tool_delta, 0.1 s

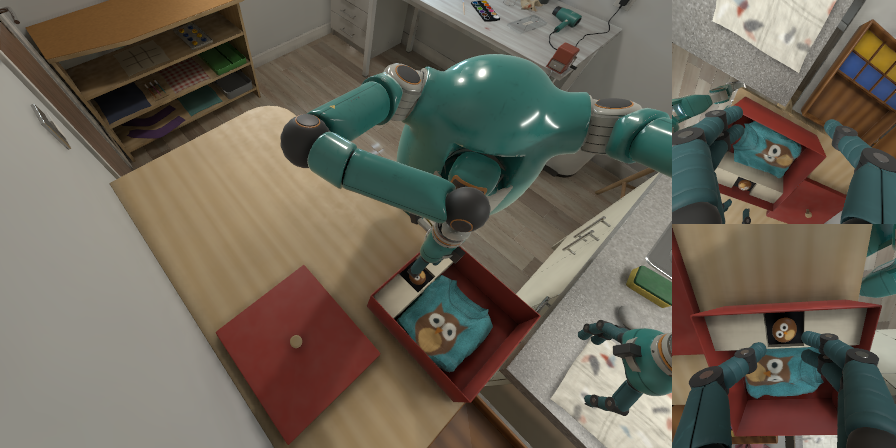R 210 656 266, -2 100 0, 76 1 65, 39, tips 0 -28 146, 12 27 147, -12 27 147. L 454 586 49, 1 100 1, -36 1 -93, 91, tips 0 55 145, 12 -53 147, -12 -53 147. Base. Camera 799, 1 87 49, 100 -1 0

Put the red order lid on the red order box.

R500500497500500500501t500500500i500500500m500500500 L500500500500500500501t500500500i500500500m500500500 B500500500
